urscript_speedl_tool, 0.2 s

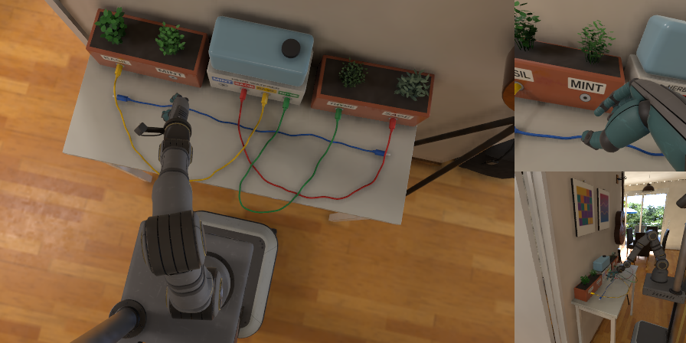R -208 1035 310, -48 83 28, 49 0 87, 15, tips 12 20 104, 13 59 106, 6 37 62. Base. Camera 1138, 2 99 14, 100 -2 0

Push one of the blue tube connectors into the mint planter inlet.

speedl(in_tool([0.077, -0.028, 0.056, 0.36, 0.02, -0.51]), a=5)
rq_move(206)
set_thumb([0.000, 0.000, 0.000])
set_index([0.000, 0.000, 0.000])
set_middle([0.000, 0.000, 0.000])
set_base([0.000, 0.000, 0.00])
